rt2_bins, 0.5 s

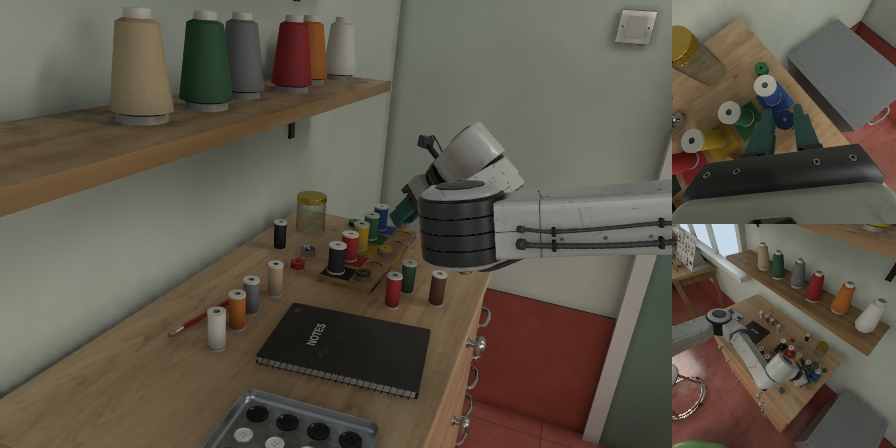R 519 -604 903, 23 -60 -76, -93 -36 1, 28. Base. Camera 975 344 1281, -29 -88 -36, -96 29 7

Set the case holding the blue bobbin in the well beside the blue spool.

0 125 126 121 129 128 126 189 128 128 128
